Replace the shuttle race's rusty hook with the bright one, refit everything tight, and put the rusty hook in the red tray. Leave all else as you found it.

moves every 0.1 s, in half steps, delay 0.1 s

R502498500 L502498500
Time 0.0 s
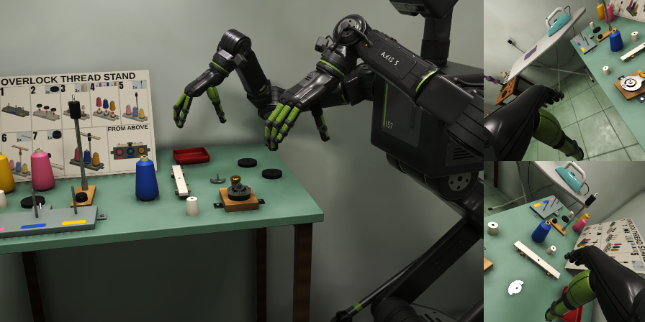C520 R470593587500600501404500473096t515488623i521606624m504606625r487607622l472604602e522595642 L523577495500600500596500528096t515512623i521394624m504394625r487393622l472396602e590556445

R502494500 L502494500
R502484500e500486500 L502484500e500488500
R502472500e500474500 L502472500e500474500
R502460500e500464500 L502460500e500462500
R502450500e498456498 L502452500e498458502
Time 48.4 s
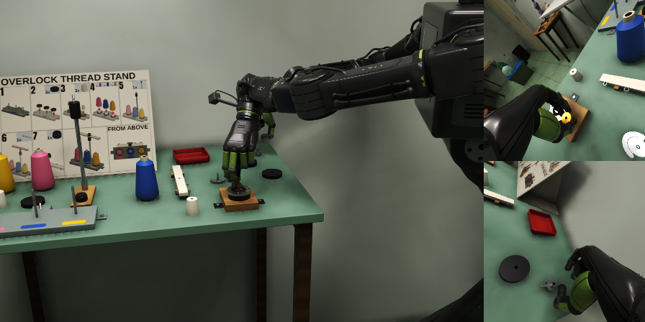C520 R509619628492600504410491543017t517525607i518570608m506544574r490540566l478539560e607567643 L491618549500600500531500595017t516469624i524438625m507436625r490457556l478458551e534557505

L503498495
hold
hold
Lt500488497i499505499m499505498
L501498496500504500500t500497500i500501500m500501500
L501498496500532500500t500501500i500498500m500498500
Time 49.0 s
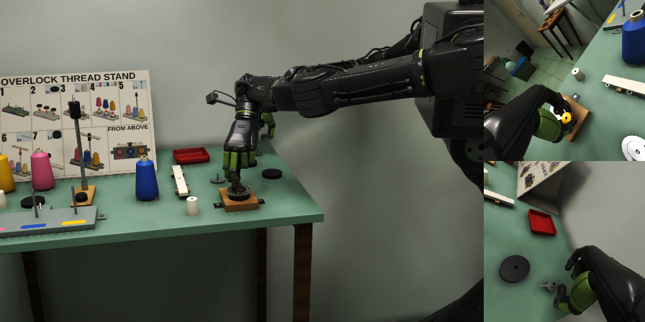C520 R509619628492600504410491543017t517525607i518570608m506544574r490540566l478539560e607567643 L491618549500600500529500596017t516469625i524438625m506437625r490457556l478458551e534556507

L503498497500564500500t500503500i500496500m501496500
L503500497500582500500e459492427
L503498497500594500500m500498500
L503498497502604499500
L504498499502608499500t500501500
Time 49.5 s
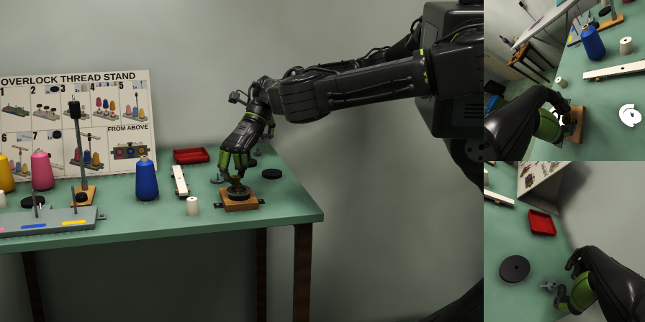C520 R509619628492600504410491543017t517525607i518570608m506544574r490540566l478539560e607567643 L491618548500600499577501564025t516473625i524434625m507433625r490457556l478458551e526555491

L504496499502608499500r500501502l500501501e474474408
L503498497502610499500t499501500r500502504l501502502
L503498497502610499500r500501503l500501502e486470414
L501498497502608499500i500499500r500502506l501501505
L502496499502602499500e495464447
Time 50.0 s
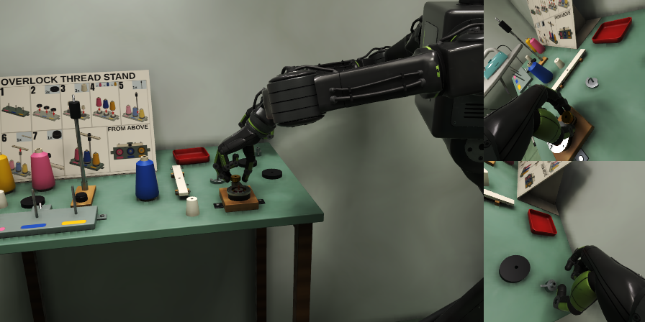C520 R509619628492600504410491543017t517525607i518570608m506544574r490540566l478539560e607567643 L491618548500600499595500467026t516474625i524433625m507433625r490458559l478460553e519549466

L502496499502582499500l501501504
L500496500502564499500l500500502e497468491
L500496500501556497500l500500501
L499496498502556499500m500501500
L499496498502556499500
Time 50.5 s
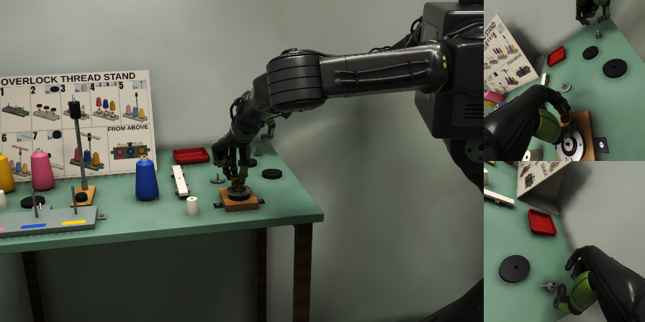C520 R509619628492600504410491543017t517525607i518570608m506544574r490540566l478539560e607567643 L491618548500600499548499412026t516474625i524433625m506432625r490460564l479460558e518540458

L501496497502556499500r500500501
L502496499502556499500r500500502l500500501e508556504
L502496499503558501500t499493500i500505500m500505500e511568513
L502496499501570502500l500500501e514572537
L501498497501582502500i500505500m500505500e515558565
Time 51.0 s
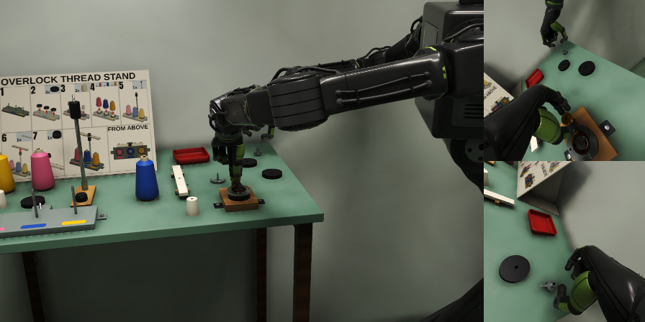C520 R509619628492600504410491543017t517525607i518570608m506544574r490540566l478539560e607567643 L491618548500600500499500400024t515472625i524434625m506434625r490460565l479461559e520551459

L503498497503566501500t499499499i500505500m500500499
Lt499495499i499501500m500502499
L501498497500486500500t500487497i499503499m500505498r500500499l500500499
L501498497498446501500t501481495i499505498m500508498r500500497l501500497
L501498497498424501500t501484495i499505498m499507498
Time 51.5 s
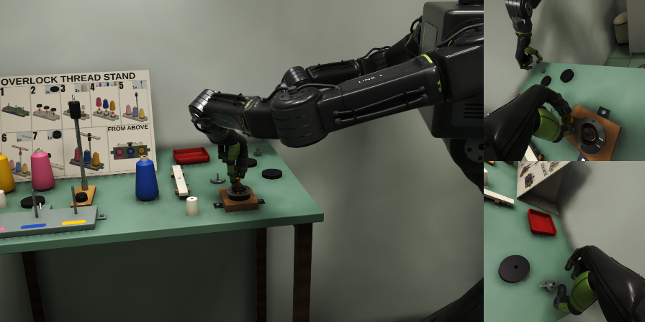C520 R509619628492600504410491543017t517525607i518570608m506544574r490540566l478539560e607567643 L491618548500600500463500407018t516471625i524438626m507436625r490460565l478461559e522558466

L502498499500422500500m499508497r500500497l501499497
L502500499500428500500r500500497
L502500499500432500500l500500498
L501500497500432500500r500500497l500500498
L501500497500428500500l500500498
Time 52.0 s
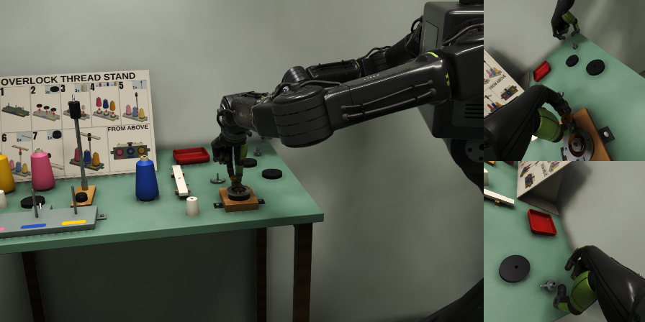C520 R509619628492600504410491543017t517525607i518570608m506544574r490540566l478539560e607567643 L491618548500600500528500404016t516469625i523438625m506436626r491460561l479460555e521554455

L501500497500426500500r500499497l500499498
L501500497500416500500t501484495i499506498m500509496l500499498
L499500496500402500500t501482495i499507498m500510496r499499498
L499498496500392500500t501482494i499508497m500511496r499499499l500499499
L499498498498388501500
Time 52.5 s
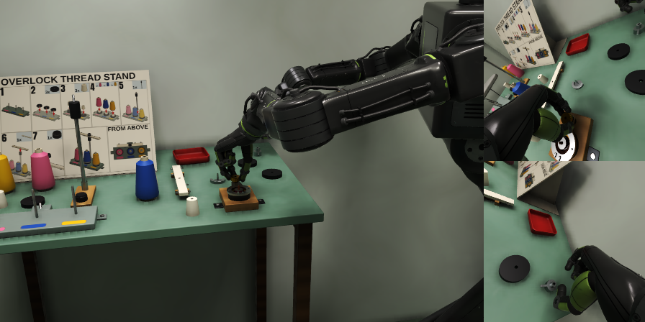C520 R509619628492600504410491543017t517525607i518570608m506544574r490540566l478539560e607567643 L491617549500600500585500448016t516468625i524438625m506436625r490459557l479459552e522558459

L499498498497388499500r500498499e517522602
L501498496500388500500t500487496i499504499m499508497
L503500495498388501500e524494604
L503500495497390499500e523468608
L502498493497398499500t500485495i499506498m500509497e527466601
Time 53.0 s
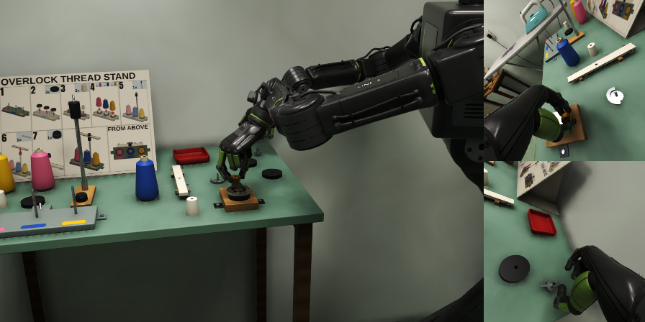C520 R509619628492600504410491543017t517525607i518570608m506544574r490540566l478539560e607567643 L491618549500600501588500547017t516469625i524438625m506436625r490457556l478458551e526563485

L502498493497408499500t500483495i499507498e534470592
L501498496500420500500t500481494i498508498m500510497
L503498495500450500500i498507498
L504500494500482500500m499510496
hold
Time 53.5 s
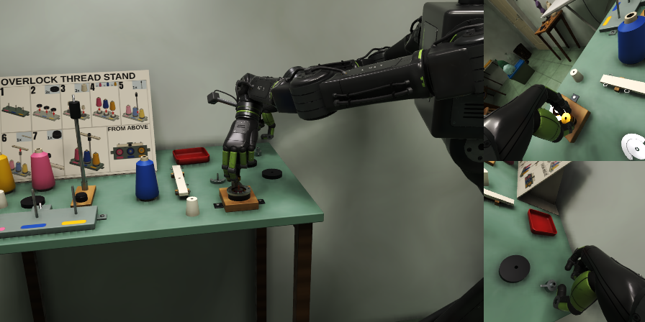C520 R509619628492600504410491543017t517525607i518570608m506544574r490540566l478539560e607567643 L491617549500600500531501595016t516469625i524439625m507436626r490457556l478458551e534557506

hold
L504498494501500497500t500489497i499504499m500505498
L504498494501506497500t500499500i500501500m501500500
L503500497500534500500t499502500i500498500m500498500
L503500497500564500500t499503500i500496500m500496500e465502440
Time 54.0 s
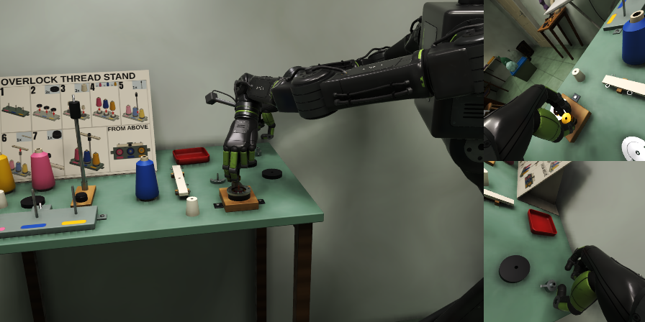C520 R509619628492600504410491543017t517525607i518570608m506544574r490540566l478539560e607567643 L491617548500600500530500595018t517470625i524438625m506436625r490457556l478458551e534557506

L505500496502582499500t499504500i500496500m500495500
L503498497502596499500m500497500
L501498497500606500500t499502499m500499500r500501502l500501502e462482409
L501498497500608500500t499500499m500501500r500501504
L503498497502610499500i500499500r500503505l501502505e473472404
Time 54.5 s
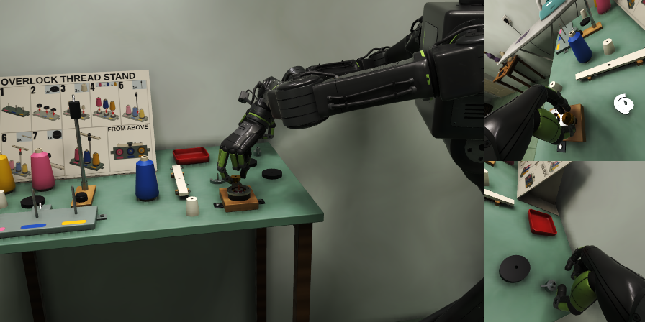C520 R509619628492600504410491543017t517525607i518570608m506544574r490540566l478539560e607567643 L491618548500600500588501547027t516474625i524434625m506431625r490457556l478458552e524556485

L503498497501610497500r500501506l500501504
L501496497501610497500l500500503
L501498497502610499500r500500504l500500502e493476427
L501498497502604499500l500500502e495462445
L499496498502584499500e495458472
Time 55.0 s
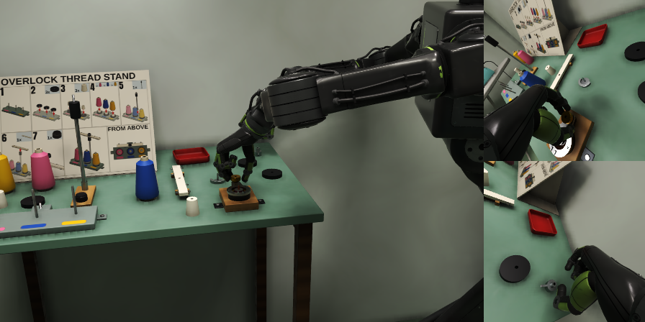C520 R509619628492600504410491543017t517525607i518570608m506544574r490540566l478539560e607567643 L492618548500600499586499449026t515474624i524433625m506432625r490459564l478460557e519549462

L500496500504564499500
L500496500502558499500l501501501
L499496498502558499500
L499496498502556499500
L501496497502556499500
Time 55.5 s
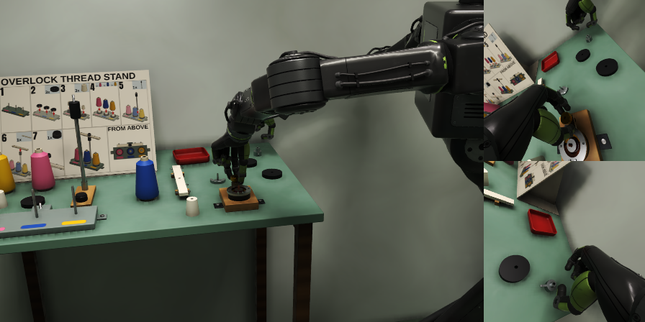C520 R509619628492600504410491543017t517525607i518570608m506544574r490540566l478539560e607567643 L491618548500600499537499407027t515474624i524432625m506432625r490460566l479461559e519542457

L501496497502556499500e507554508
L502494499503564501500t500496500i500505500m500505500e511570522
L501496497501576502500e516572547
L501498497501582502500t500496500i500506500m500506500
L503500497502556499500t499501500i500506500m500501500
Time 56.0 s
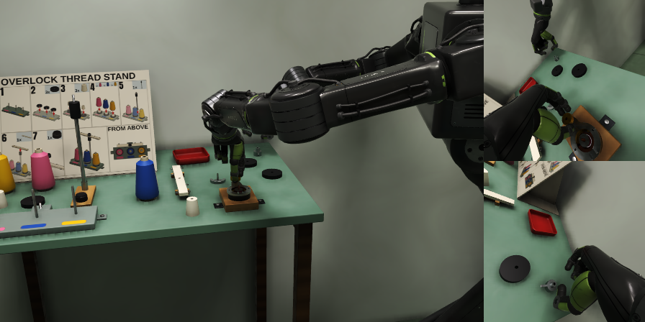C520 R509619628492600504410491543017t517525607i518570608m506544574r490540566l478539560e607567643 L491617548500600500480500402021t516472624i524436626m506435626r490460566l479461559e521556462

L503498497502518499500t499498499i499502499m500502499
L503498497500472500500t500490497i499503498m500504498r500500499l500500499
L501498496498436501500t501483495i499504498m499507497r500500497l500500497
L501498497498420501500t502482495i499506498m499508497
L501498497498422501500i499507498r500500497l501499497
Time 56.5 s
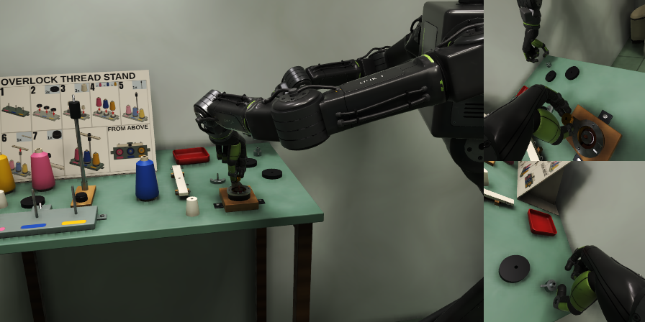C520 R509619628492600504410491543017t517525607i518570608m506544574r490540566l478539560e607567643 L491618548500600500479500402017t514470624i524439625m506437625r490460564l479461558e522558462

L504498499498428501500r500500497e498486469
L504498499500430500500t502485496l501499498
L503500497500430500500r500500497l500500498
L501500497500428500500
L501500497500424500500t503485495m500509496r500499497l500500498
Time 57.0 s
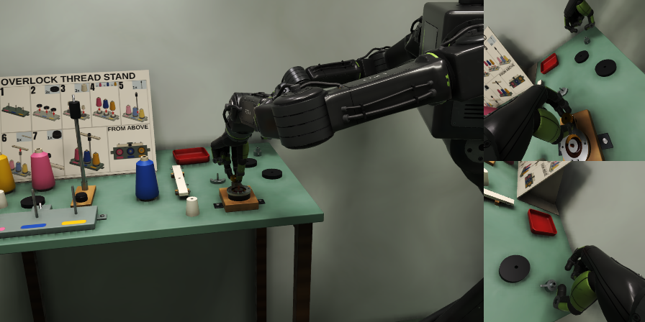C520 R509619628492600504410491543017t517525607i518570608m506544574r490540566l478539560e607567643 L491617548500600500545500410016t515469624i524438625m506437626r490460560l479460554e521555454

L501500497500410500500
L501500497498396501500
L501498497498390501500i498508498r499499499l500499499
L501498497498388501500
L501498497498388501500e520520605
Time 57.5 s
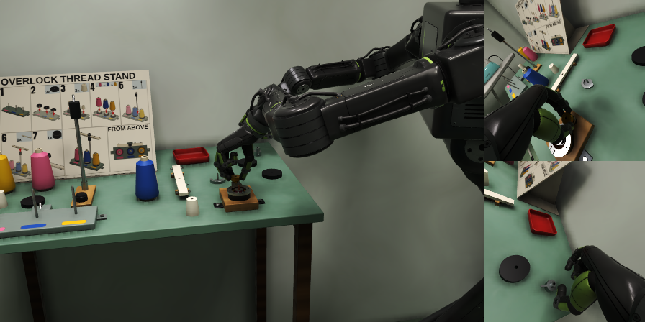C520 R509619628492600504410491543017t517525607i518570608m506544574r490540566l478539560e607567643 L491617548500600500597500474016t516469624i524438625m506437625r490459557l479459552e523562465

L501498497497388499500r500499499l500499499e524506610
L503500497497388499500e522480611
L503500497497392499500e522456604
L501498496498402501500e528460598
L501498496500412500500
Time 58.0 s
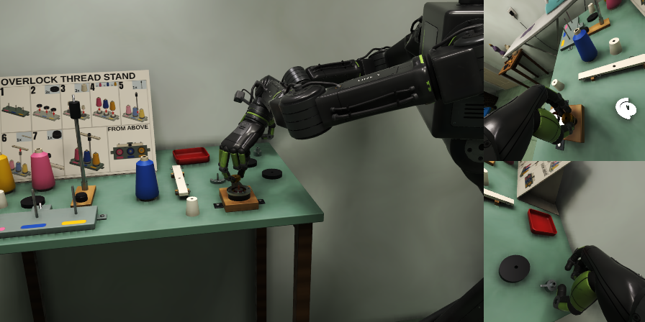C520 R509619628492600504410491543017t517525607i518570608m506544574r490540566l478539560e607567643 L491618549500600500572500570016t516469624i524438626m506437625r490458556l478458551e528560492

L501498496500430500500
L503498495500464500500
L503498495500490500500
Lt500485495i499508497m500508497r500499500
hold
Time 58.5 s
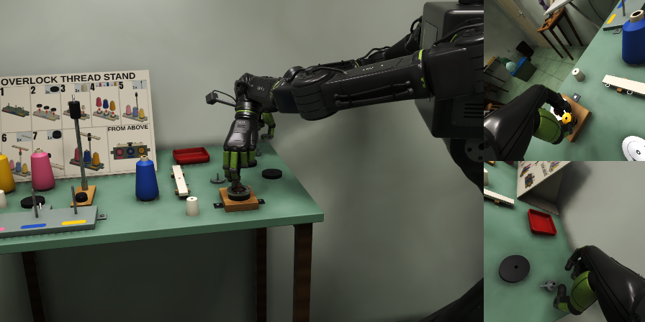C520 R509619628492600504410491543017t517525607i518570608m506544574r490540566l478539560e607567643 L491617548500600500529500596017t516470624i524438626m506438625r490458556l478458551e535557507

Lt500490498i499505499m500504499
Lt500498500i499500500m500501500r500501500
L501498497500512500500t500501500i500498500m500498500
L501500497501542502500t500503500i500496500m500496500
L503500497503568501500e461504433
L503498497502586499500
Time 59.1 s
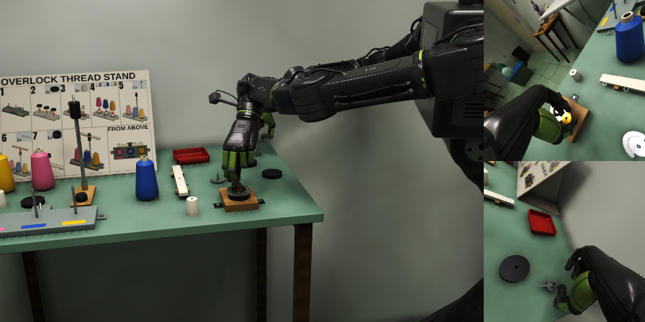C520 R509619628492600504410491543017t517525607i518570608m506544574r490540566l478539560e607567643 L491618548500600499541501591021t517472624i524436625m506435625r490458556l478458551e533558503

L503496497500600500500t499500500i500498500r500501502l500501501
L503498497500606500500t499500500l501503503e463482407
L503498497500608500500r500501506l500501504
L503498497500610500500m500499500l500501503
L501498497502610499500l500499504e482474407
